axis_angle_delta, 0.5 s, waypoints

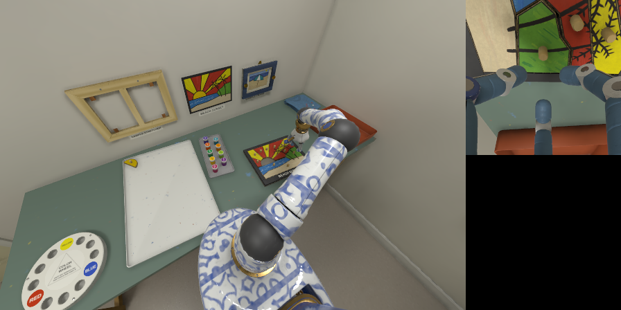R 385 -527 98, 3 -23 -97, 85 -51 15, 38, tips 0 -27 146, 23 14 146, -23 13 146. Base. Head -29 51. Camera 6 114 801, 55 -31 -78, -48 -87 0

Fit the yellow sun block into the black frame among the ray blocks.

position: 0.0 0.0 2.4; rotation: 0.90 0.42 -0.10 0.1; gripper: 4.0; thumb: 0.0 -0.1 0.0; index: 0.2 0.1 0.0; middle: -0.1 0.1 0.0
base: 0.0 0.0 0.0
